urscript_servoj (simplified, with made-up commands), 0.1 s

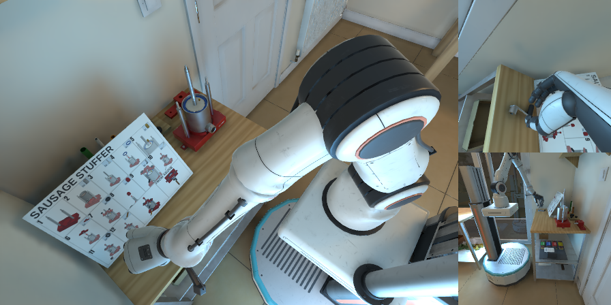R joints -55 27 123 -125 20 102, 440 437 839, 30 -19 -94, 53 85 0, 32, tips 21 40 176, 33 94 178, 9 94 178, -14 57 94, -30 55 84. Torso joints 535. Base. Camera 157 374 1614, 36 -37 -86, -77 -63 -5
servoj([-0.9655, 0.4642, 2.1399, -2.1819, 0.3461, 1.7722])
rq_move(194)
set_thumb([0.021, 0.040, 0.176])
set_index([0.033, 0.094, 0.178])
set_middle([0.009, 0.094, 0.178])
set_ring([-0.014, 0.057, 0.094])
set_little([-0.030, 0.055, 0.084])
set_torso([0.535])
set_base([0.000, 0.000, 0.0000])

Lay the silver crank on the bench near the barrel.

servoj([-0.9530, 0.4783, 2.1236, -2.3673, 0.2870, 1.9129])
set_thumb([0.022, 0.040, 0.176])
set_little([-0.030, 0.056, 0.085])
set_base([0.000, 0.000, -0.0002])
